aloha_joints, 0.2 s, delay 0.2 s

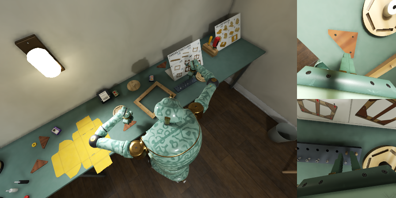R joints 89 74 -83 66 -121 99 -56, 495 -603 825, 0 0 -100, 31 -95 0, 22. L joints 98 50 -91 127 -130 107 86, 415 189 855, 0 1 -100, 68 -74 -1, 0. Torso joints 221. Base. Camera -107 198 1999, 47 -21 -86, -53 -84 -9
[1.706, 0.876, -1.585, 2.225, -2.271, 1.873, 1.496, 0.00, 1.555, 1.287, -1.449, 1.149, -2.115, 1.721, -0.982, 0.20, 0.221, 0.000, 0.000, 0.000]

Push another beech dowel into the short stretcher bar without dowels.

[1.706, 0.876, -1.585, 2.225, -2.271, 1.873, 1.496, 0.00, 1.523, 1.278, -1.446, 1.138, -2.095, 1.681, -0.967, 0.20, 0.221, 0.000, 0.000, 0.000]
